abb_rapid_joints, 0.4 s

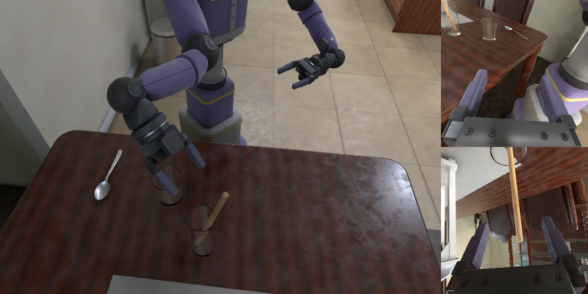R joints 58 3 71 84 -8 -100 -81, 426 -377 282, 68 17 -72, -24 97 0, 68. L joints 16 38 -36 62 -50 90 -117, 253 118 172, -19 -98 -9, -98 18 5, 68. Torso joints 488. Camera 728 -544 765, -50 41 -76, 63 78 1
T_ROB_R: MoveAbsJ [58.1,2.8,71.4,84.4,-7.8,-100.0,-81.3], vmax, fine, tool0;
T_ROB_R: g_MoveTo 68.0;
T_ROB_L: MoveAbsJ [16.4,38.3,-36.3,62.1,-49.6,89.9,-116.8], vmax, fine, tool0;
T_ROB_L: g_MoveTo 68.0;
Set_torso [488.3];

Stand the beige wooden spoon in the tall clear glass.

T_ROB_R: MoveAbsJ [57.0,4.4,71.8,94.1,-6.9,-111.1,-83.1], vmax, fine, tool0;
T_ROB_L: MoveAbsJ [16.5,38.2,-36.3,61.9,-49.6,90.0,-116.8], vmax, fine, tool0;
